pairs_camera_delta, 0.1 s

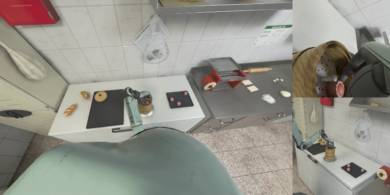R 11 45 892, 39 71 58, 55 -69 47, 23, tips 19 27 149, 20 85 150, 8 52 87, -13 48 79. Base. Head 26 56. Camera 927, 0 -56 -83

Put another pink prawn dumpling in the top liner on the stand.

position x=+0 y=-7 z=-11 grip=-1 thumb thumb_x=+0 thumb_y=+0 thumb_z=+0 index index_x=+0 index_y=-1 index_z=+0 middle middle_x=+0 middle_y=+0 middle_z=+1 ring ring_x=+0 ring_y=+0 ring_z=+0 | base forward=+0 left=+0 turn_left=+0.0
